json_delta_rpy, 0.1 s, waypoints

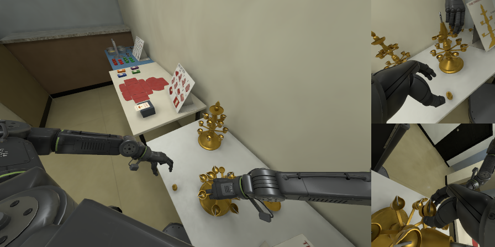R 302 -45 962, 26 10 -96, -40 92 -1, 30, tips 12 16 104, 21 59 106, 5 59 105, -9 36 47, -18 35 43. L 323 199 933, -26 -22 -94, -64 77 0, 50, tips 13 -8 105, 20 -70 105, 5 -71 105, -8 -34 55, -18 -33 50. Base. Camera 129 27 1493, 66 22 -72, 32 -95 0

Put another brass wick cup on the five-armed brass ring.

{"right": {"position": {"x": 0.0, "y": -0.2, "z": -1.2}, "rotation": {"roll": 0.7, "pitch": 0.3, "yaw": -0.1}, "grip": 0.39, "thumb": {"thumb_x": 0.0, "thumb_y": -1.1, "thumb_z": 0.0}, "index": {"index_x": 0.1, "index_y": 1.5, "index_z": 0.0}, "middle": {"middle_x": 0.0, "middle_y": 1.5, "middle_z": 0.0}, "ring": {"ring_x": -0.1, "ring_y": 0.2, "ring_z": -0.3}, "little": {"little_x": 0.3, "little_y": 0.0, "little_z": 0.0}}, "left": {"position": {"x": 0.7, "y": 0.3, "z": -0.9}, "rotation": {"roll": -0.1, "pitch": 0.1, "yaw": -0.9}, "grip": 0.63, "thumb": {"thumb_x": 0.1, "thumb_y": -0.1, "thumb_z": 0.0}, "index": {"index_x": 0.0, "index_y": -0.2, "index_z": 0.0}, "middle": {"middle_x": 0.0, "middle_y": 0.8, "middle_z": 0.0}, "little": {"little_x": 0.2, "little_y": -0.1, "little_z": 0.0}}, "base": {"forward": -0.3, "left": -0.2, "turn_left": 0.0}}
